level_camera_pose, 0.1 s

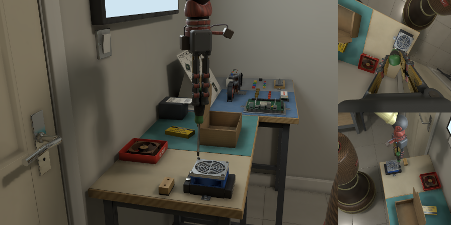R 73 248 923, 0 100 0, 16 0 -99, 31. Camera 506, -1 30 95, 100 3 0
R518562481500600500516500401031

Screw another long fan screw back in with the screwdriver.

R518562481500600500560501420019
